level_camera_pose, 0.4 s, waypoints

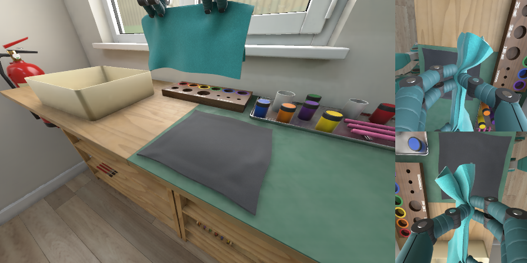R 36 -51 304, 0 100 1, -41 1 -91, 0, tips 0 4 141, 12 19 145, -12 21 146. L -76 -52 357, 0 100 0, 44 0 90, 0, tips 0 4 141, 12 -13 145, -12 -12 145. Base. Head 25 35. Camera 211, 0 57 82, 100 0 0
R509487326500600501459501409000t500500500i500500500m500500500 L481487339500600500544500590000t500500500i500500500m500500500 B500500500 E500500

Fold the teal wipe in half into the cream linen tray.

Rt500520485i500480492m500476491 L481487339500600500545500589000t500479487i500523489m500521490 B502571500 E499500
